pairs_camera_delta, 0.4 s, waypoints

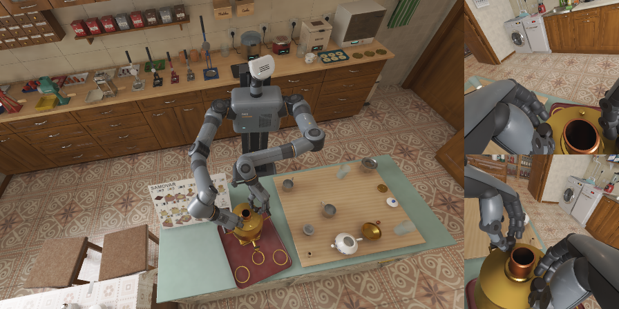R 15 293 975, 26 32 91, 85 38 -37, 23, tips 17 27 123, 25 65 124, 6 67 124, -14 43 56. L 113 254 995, -12 80 58, -84 -39 37, 25, tips 16 -26 123, 25 -68 125, 6 -68 124, -13 -41 61. Base. Camera 1238, -8 -60 -80

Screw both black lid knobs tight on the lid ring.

R: position x=+1 y=+0 z=+0 rotation rx=-1.2 ry=-6.2 rz=-7.8 grip=-1 thumb thumb_x=+0 thumb_y=+0 thumb_z=+0 index index_x=+0 index_y=+2 index_z=+0 middle middle_x=+0 middle_y=+0 middle_z=+0 ring ring_x=+0 ring_y=-1 ring_z=+3 | L: position x=+0 y=-2 z=+1 rotation rx=-0.9 ry=-6.1 rz=-8.7 grip=+1 thumb thumb_x=+0 thumb_y=+0 thumb_z=+0 index index_x=+0 index_y=+0 index_z=+0 middle middle_x=+0 middle_y=-1 middle_z=+0 ring ring_x=+0 ring_y=+1 ring_z=+4 | base forward=+0 left=+0 turn_left=+0.0
